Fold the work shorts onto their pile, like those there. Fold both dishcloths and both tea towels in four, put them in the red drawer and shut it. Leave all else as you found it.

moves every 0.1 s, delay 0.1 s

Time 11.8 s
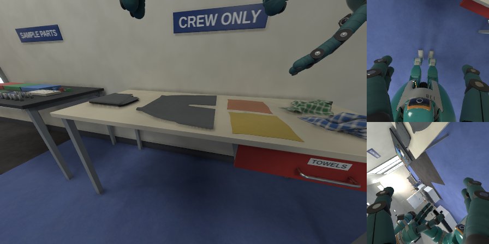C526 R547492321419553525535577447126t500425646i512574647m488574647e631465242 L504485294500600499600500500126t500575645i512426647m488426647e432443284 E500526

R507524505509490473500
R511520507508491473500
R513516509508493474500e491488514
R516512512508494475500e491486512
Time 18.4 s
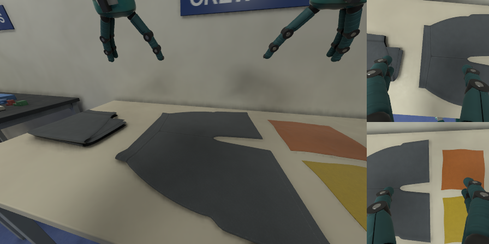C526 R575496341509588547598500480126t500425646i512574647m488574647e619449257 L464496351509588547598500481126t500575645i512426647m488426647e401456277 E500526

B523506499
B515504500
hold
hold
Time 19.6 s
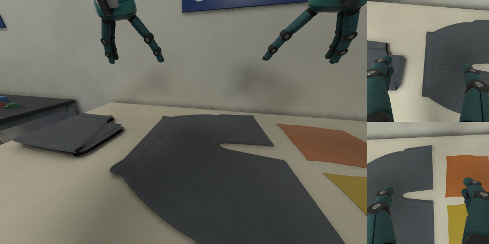C526 R575497341509588546598500480126t500425646i512574647m488574647e619451260 L464497351509588546598500480126t500575645i512426647m488426647e400457279 E500526

R501524501500500500500e508535509 L500524501500500500500e493531513
R500521499e506532508 L500521499e494530511
R500517499e505528506 L500516499e495526509
R500517500e504527505 L501517499e496525509
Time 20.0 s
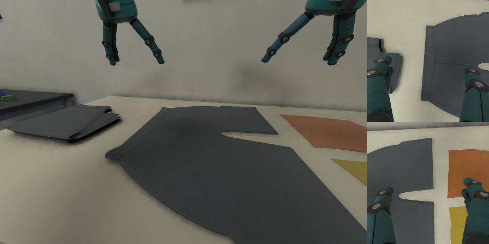C526 R575497342509589545598500480126t500425646i512574647m488574647e623456265 L464497352509589544598500481126t500575645i512426647m488426647e397461287 E500526

R500517500e504528505 L500517500e497527508
R500515499e503526504 L500515500501500500500e498525507
R501515499501500500500e503524503 L500514500e498522506
R500517500e502526504 L500517499e498525506
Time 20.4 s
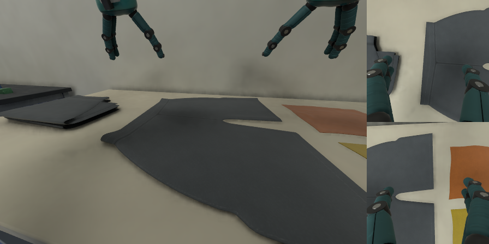C526 R575494343509589545598500480126t500425646i512574647m488574647e624455268 L464494353509589545598500481126t500575645i512426647m488426647e396460290 E500526

R500519500e502528505 L500519499e499527506
R500517500e501527504 L500517500501500500500e499525505
R500517499501500500500e501527504 L500516500e500525505
R500516499e501526503 L500515500e500524505
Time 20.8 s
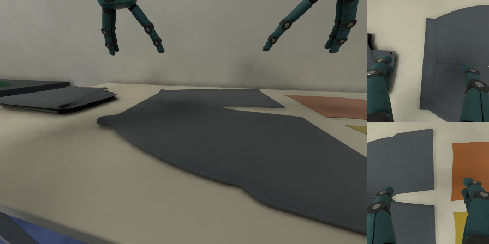C526 R575490345509588546598500480126t500425646i512574647m488574647e625456271 L464490354509588546598500480126t500575645i512426647m488426647e395460294 E500526

R501514500e500526504 L500514500501500500500e501523505
R500510500e499522505 L500510500e501519504
R500504500501500500500e500514505 Le501509502
R500500500
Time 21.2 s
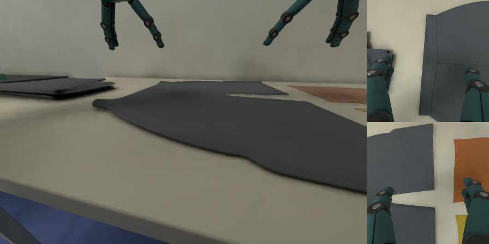C526 R575486346509588547598500480126t500425646i512574647m488574647e625458274 L464486355509588547598500481126t500575645i512426647m488426647e395460298 E500526

L500500500
hold
hold
R501503505t500502500i500499500m500499500 L501503503t500498500i500502500m500502500
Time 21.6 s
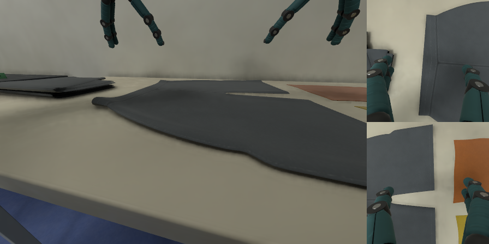C526 R575486346509588548598501480126t500425646i512574647m488574647e625458274 L464486355509588547598500481126t500575645i512426647m488426647e395460298 E500526

R502504510500500499500t500510500i500490500m500490500 L503504507t500490500i500510500m500510500
R503506517t500512500i500488500m500488500 L504506512501500501500t500488500i500512500m500512500
R503508521500501499500t500510499i500489499m500489499 L505507516t500489500i500511500m500511500
R504508523500501499500t500508499i500490499m500490499 L506508517501501501500t500492500i500511500m500511500
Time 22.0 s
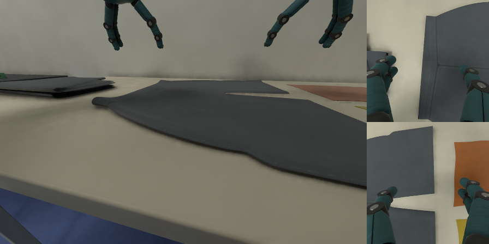C526 R575488350510588547598500480114t500434646i512565647m488565647e624460277 L465488358509588547598501481114t500566646i512435647m488435647e397461299 E500526

R504507523t500506500i500489500m500489500 L505508517t500494500i500511500m500511500
R504507523501500499500t500506500i500488500m500488500 L505508517501500501500t500495500i500511500m500511500
R504507523501500498500t500506500i500487500m500487500 L505508517501500501500t500494500i500511500m500511500
R504508522t500507500i500488500m500488500 L506508517t500493500i500511500m500511500
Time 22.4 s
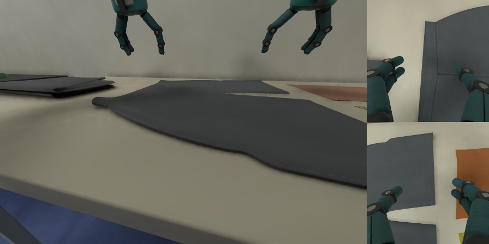C526 R578491361512587547598498480088t500444646i512549647m488549647e619463283 L468491367507587548598503480089t500556646i512450647m488450647e403463302 E500526

R504508522501500499500t500508500i500488500m500488500 L505507517501500501500t500492500i500511500m500511500
R504507523501501499500t500509500i500490500m500490500 L505507517t500491500i500512500m500512500
R504507523501501498500t500509500i500495500m500495500 L505507517501500501500t500491500i500505500m500505500
R504507523t500509500i500496500m500496500 L505508517501501501500t500491500i500505500m500505500
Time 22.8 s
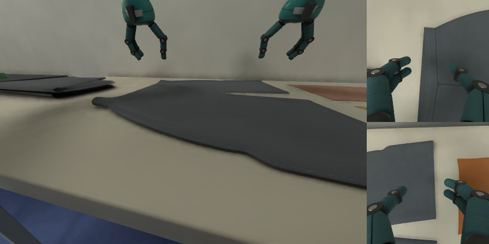C526 R579494370513587548598497479068t500452646i512537647m488537647e616465287 L470494374507587549598504480069t500548646i512462647m488462647e407464304 E500526

R504508522t500510500 L506507516502501501500t500491500
R504508522500500499500t500503500i500496500m500496500 L505507516t500498499i500503499m500503499
R504507523t500511498i500489498m500489498 L506508517t500489498i500510498m500510498
R504507523501500498500t500503500i500498500m500498500 L505508517501500501500t500498500i500502500m500502500
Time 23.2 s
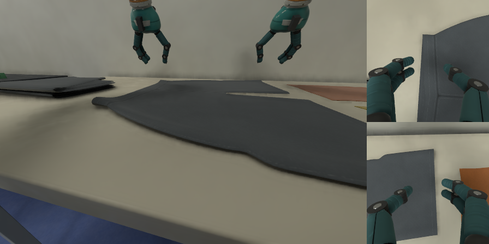C526 R581498382515587548598494479052t500463646i512532647m488532647e609467293 L473498382506586550598506479054t500538646i512467646m488467646e414465307 E500526

R504507522i500503500m500503500 L505507517t500489498i500506499m500506499
R504508522501501499500 L505507517t500501501i500496501m500496501
R503508523501501499500 L506507516501501501500
R503507523 L506507516t500504501i500495501m500495501
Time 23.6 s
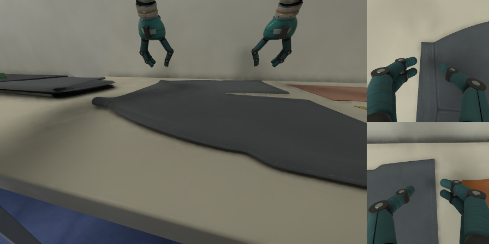C526 R583501390517586548597493478049t500466645i512532646m488532646e604468297 L475501389505586551598507479041t500530645i512472646m488472646e419466309 E500526

R504507522501500499500 L505507517501500501500
R504507523501500498500 L505508517502500501500
R504508522 L505507516
R502505516 L504505512
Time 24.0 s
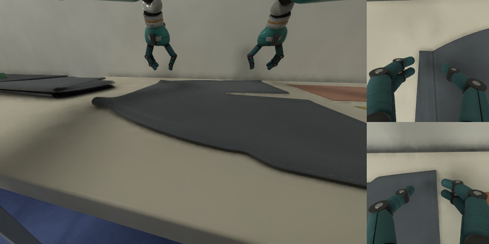C526 R585504401519585549597491478050t500466646i512533646m488533646e595468302 L477504397504585552597509478050t500534646i512467647m488467647e427466310 E500526

R502504510500500499500 L503503508
R501501505 L501502504
hold
hold
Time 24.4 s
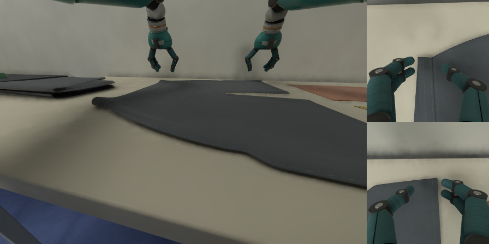C526 R586506406519585548597490478050t500466646i512533646m488533646e589467305 L478505401504585552597509478050t500534646i512467647m488467647e431466311 E500526

hold
L500500500500500501500
hold
R501502500 L500501500
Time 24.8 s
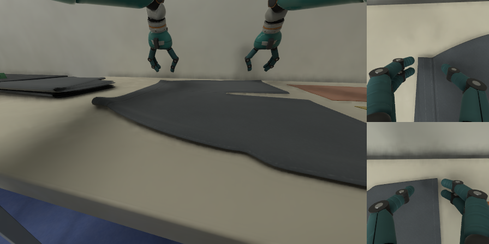C526 R585505406520585549597490478050t500466646i512533646m488533646e589467305 L478506401503585553597510478050t500534646i512467647m488467647e432466311 E500526

R501505501 L500504500
R500509501 L500509501
R500512502 L500512502
R500513502 L500513502
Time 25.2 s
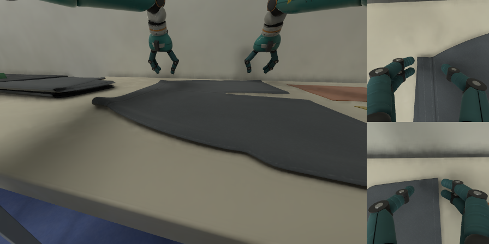C526 R586509406520585549597490478050t500466646i512533646m488533646e589469305 L478509401503585552597510478050t500534646i512467647m488467647e432468311 E500526

R500514502 L500514501
R500512502 L500513501
R500509501 L500509501
R500505500 L500504501
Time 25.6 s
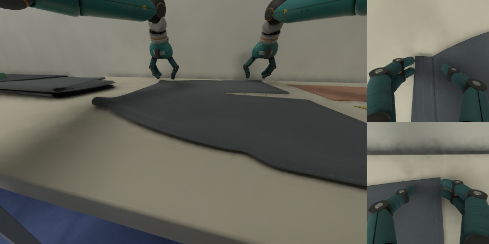C526 R586514407520585549597490478050t500466646i512533646m488533646e588471305 L478514402503585553597510478050t500534646i512467647m488467647e432470311 E500526

L500502500
hold
hold
hold
R500502500 L500501500
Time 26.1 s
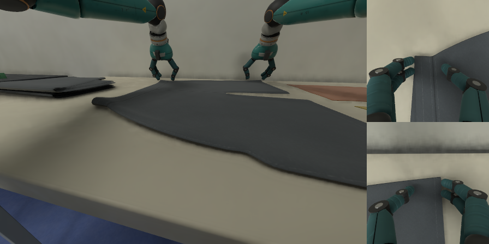C526 R586515407520585549597490478050t500466646i512533646m488533646e588471305 L478515402503585553597510478050t500534646i512467647m488467647e432470311 E500526

R500503500 L500503500
R500503500 L500503500
hold
hold
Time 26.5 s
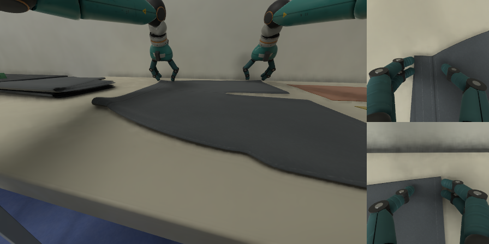C526 R586516407520585549597490478050t500466646i512533646m488533646e588472305 L478515402503585553597510478050t500534646i512467647m488467647e432471311 E500526

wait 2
R500503500 L500502500
R500505500 L500504500
R500504501
L500501500
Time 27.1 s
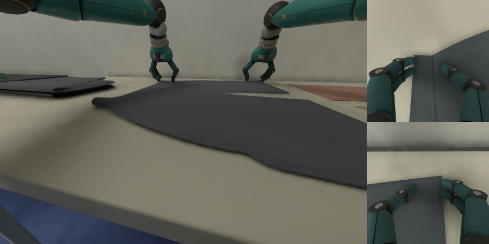C526 R586517407520585549597490478050t500466646i512533646m488533646e588472305 L478516402503585553597510478050t500534646i512467647m488467647e432471311 E500526

R500500500
hold
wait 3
R501500499
hold
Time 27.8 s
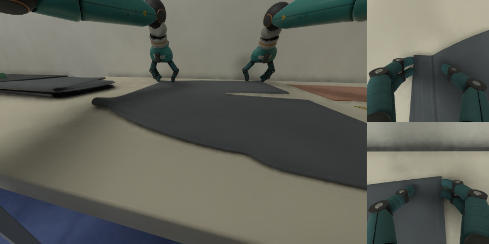C526 R586517407520585549597490478050t500466646i512533646m488533646e588472305 L478517402503585553597510478050t500534646i512467647m488467647e432471311 E500526

hold
hold
R499502500 L500502500
R498504500 L500504500
hold
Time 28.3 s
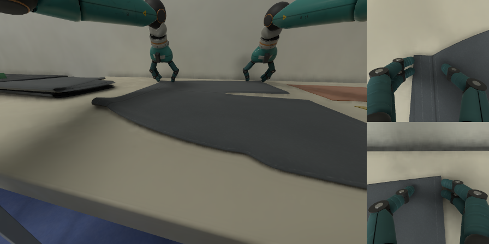C526 R586517407520585549597490478050t500466646i512533646m488533646e588473305 L478517402503585553597510478050t500534646i512467647m488467647e432472311 E500526

hold
hold
R499502501t500505500i500496500m500496500 L501503500t500495500i500505500m500505500
R498503501500500499500 L502503500500500501500
R497503501t500505500i500496500m500496500 L503503500t500495500i500506500m500506500
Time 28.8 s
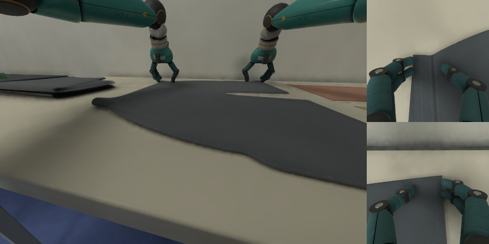C526 R585518407519585549597490478046t500469645i512531646m488532646e588473305 L479517402504585553597509478046t500532646i512469647m488469647e433472311 E500526

R497503501499501498500t500505500i500496500m500496500 L502503500500500502500t500495500i500506500m500506500
R497503501t500505500i500496500m500496500 L502503500t500495500i500506500m500506500
R497503501499500498500t500505500i500496500m500496500 L502503500500500502500t500495500i500506500m500506500
R498503501t500504500i500496500m500496500 L502503500501500503500t500495500i500506500m500506500
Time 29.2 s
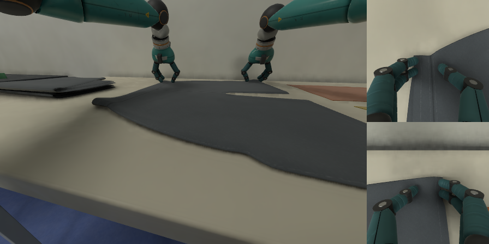C526 R584518407521585549597489478037t500474645i512527646m488528646e586473306 L480517401503585553597511478035t500527645i512475647m488474647e434472311 E500526

R498503501499500497500t500504500i500496500m500496500 L502503500501500503500t500495500i500506500m500506500
R498503501499500497500t500504500i500496500m500496500 L502504500500500503500t500495500i500506500m500506500
R498504501499500497500t500504500i500496500m500496500 L502504500500499504500t500495500i500506499m500507499
R498504501499500496500t500504500i500496500m500496500 L502504500500499504500t500495500i500506500m500507499
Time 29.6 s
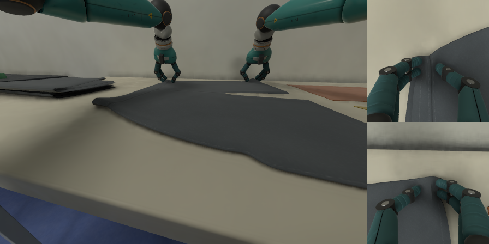C526 R583518408524584548596486478027t500479645i512522646m488524646e584472307 L482517401500584554597514478024t500522645i512482647m488480647e435472311 E500526

R498504501498500496500i500496500m500496500 L502504500500500504500t500495500i500505500m500507499
R498504501498500496500t500503500i500496500m500496500 L502504500501500505500t500495500i500505500m500506500
R498504501499501496500t500503501i500496500m500496500 L502504500501500505500t500495500i500506500m500505500
R498504501499501497500i500496500m500496500 L502504500t500495500i500506500m500506500
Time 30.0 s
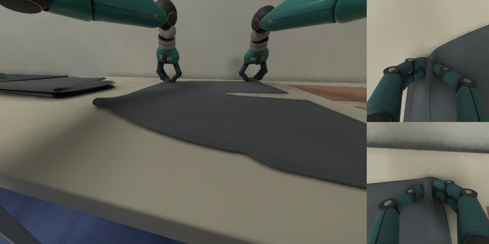C526 R581518408527584547596481479018t500484644i512518646m488520646e581472308 L483517401496583555596519478013t500517645i512488647m488487647e438471311 E500526

R499504501t500503501i500496500m500495500 L501504500t500495500i500506499m500506499
R500504500499500499500t500503501i500496500m500495500 Lt500495500i500507499m500507499
R501504500t500503501i500496500m500495500 L500504501t500495500i500506499m500507499
Rt500504500i500496500m500495500 Lt500497500i500506500m500507499
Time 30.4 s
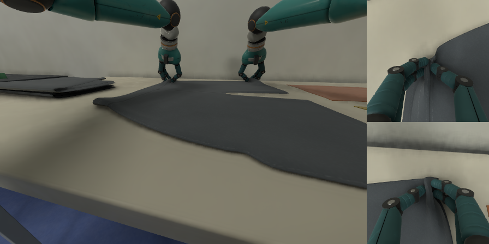C526 R580518408530583547595478478010t500488645i512513646m488516647e580472308 L484517400494583555595522478004t500513646i512494647m488489648e439471311 E500526

Rt500505500i500495500m500494500 Lt500499499m500508498
Rt500505500i500494500m500494500 Lm500509498
Rt500500499i500493499m500493499
Rt500499499i500492499m500492499 Lm500509498
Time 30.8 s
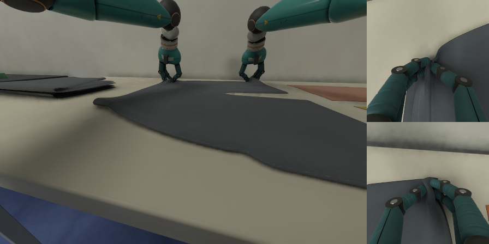C526 R580518408530583547595478478005t500490646i512511648m488513648e579472309 L484517400493583555595522479003t500514646i512497648m488491649e439471311 E500526

Rt500500499i500491498 Lt500492497i500507497m500508496
Ri500492499m500492499 Lt500482492i500515492m500516492
Rt500501500i500492499m500491499 Lt500473485i500522487m500523487
Lt500472484i500523486m500524487
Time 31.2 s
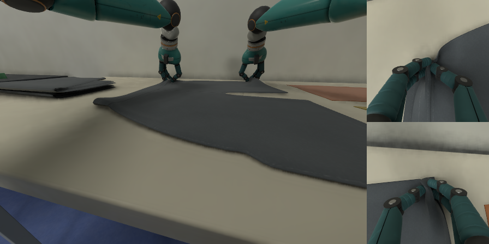C526 R580517408530583547595478478005t500488646i512507649m488511648e579472309 L484517400493583555595522478000t500512645i512499647m488494647e439471311 E500526

Ri500493498m500490498
Rt500503499m500494498 Lm500522488
Rt500513494i500487493m500487494
R499502500t500523489i500479489m500479490 L500501500499500499500
R499496497500500502500t500530483i500473485m500474486 L499497498
R500486494501500503500 L498490496500500498500t500475485
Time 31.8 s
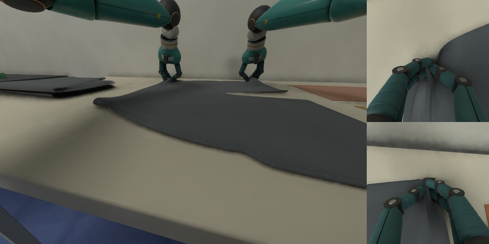C526 R580517407530583546595478478000t500489646i512504648m488505647e581471308 L484517400494584555595521478000t500510644i512499647m488496646e438470311 E500526

R499478490501500503500t500524487i500477488m500481490 L498484494500500497500t500476486i500522487m500520489
R498476487501500503500t500518491i500482491m500486493 L498483493500500497500t500481491i500517491m500515493
R497479486501500502500t500514494i500485493m500489495 L498486492500500497500t500488495i500512494m500510495
R497481484501500501500 L497487491t500489496i500511495m500508496
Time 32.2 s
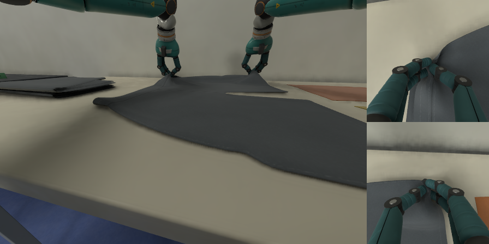C526 R579507402526584548596483478000t500489645i512504648m488505647e590468305 L483510397498584555596517478000t500510644i512499647m488497646e433468311 E500526

R497481483501500501500 L497488490501500499500t500489495
R497481481501500501500t500518491i500483491m500487493 L497488489501500498500
R496482480501500501500i500482491 L497490488500500498500i500512494
R496483479501500502500i500483491 L497491488500500498500
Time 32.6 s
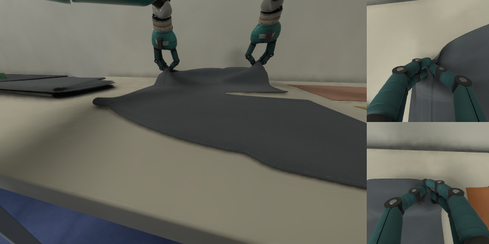C526 R578500395525583550596484478000t500489646i512504648m488504647e596467302 L482505392500583556596515478000t500510645i512498647m488496646e428467310 E500526

R496485478501499502500t500520489i500480489m500485492 L497492487501500498500e487502498
R495487476501499501500t500523488i500478488m500483491 L497493486
R495487475501500501500t500525485i500476486m500481489 L496494485501500499500
R496490480501500501500t500528483i500475485m500479488 L497495488
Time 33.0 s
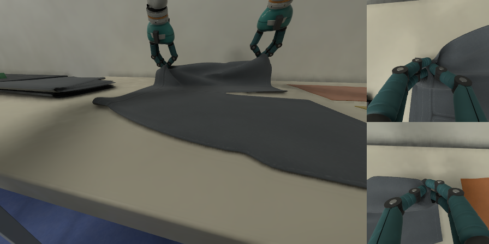C526 R575493385523582552597487478000t500489645i512504648m488504646e604465297 L481502386501582557597513478000t500510645i512498647m488496646e422467309 E500526

R497494485 L498498492500500499500
R499498492t500524487i500478488m500482491 L499500496
Rt500518491i500482491m500487493
Rt500513494i500486493m500490495
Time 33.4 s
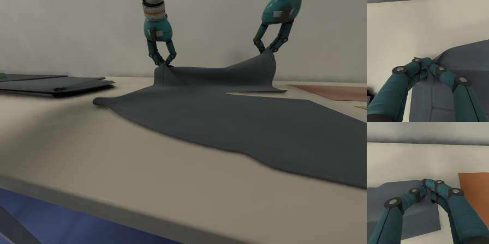C526 R574491379523582553597487478000t500490645i512504648m488504646e608463294 L480501383503582557597512479000t500510645i512498647m488496646e418467308 E500526

hold
L500500500
hold
hold
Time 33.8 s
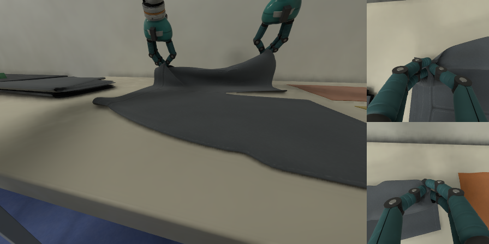C526 R574491379523582552597487478000t500489645i512504648m488504646e608463294 L480501383502582557597512478000t500510645i512498647m488496646e418467308 E500526

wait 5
R500494500e499499500 L500494500e499495499
R499485500501500500500e499489499 L500485500e499484497
R499477500e499478497 L499476500501500500500e500474496
R500473500e498473497 L500473500e500470496
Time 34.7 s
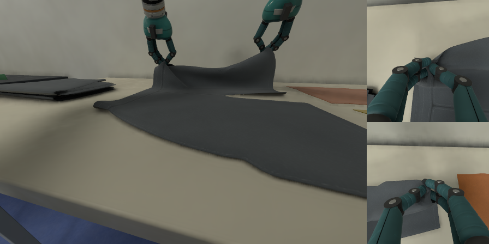C526 R574489379523581553597488478000t500489645i512504648m488504646e607463293 L480499383502581558597512478000t500510645i512498647m488496646e418465307 E500526

R500476500e498476497 L500477500e501473496
R500482500e498478497 L500482500e502477496
R500490500e499481496 L500490500e502480495
R500501500499500500500e499491498 L500501500499500500500
